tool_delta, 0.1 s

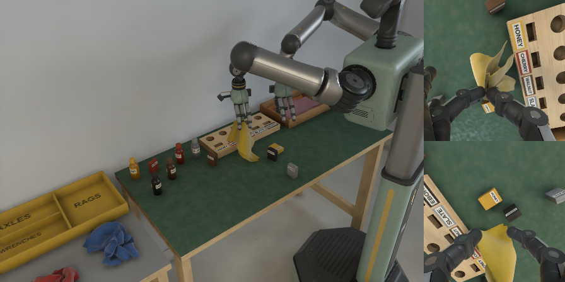R 259 869 1468, -3 100 -7, 22 -6 -97, 31, tips 0 -25 146, 23 98 133, 0 23 147, -23 99 132. L 71 865 1426, 0 100 -4, -24 4 97, 0, tips 0 -1 143, 23 -78 145, 0 -19 146, -23 -78 145. Base. Camera 1083, -3 57 82, 100 6 0

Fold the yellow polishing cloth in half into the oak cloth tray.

R499496500498494497531t500485499i500505496m500516500r500504497 L500499494500500500500t500495498i500500500m500510497r500500500 B500500500
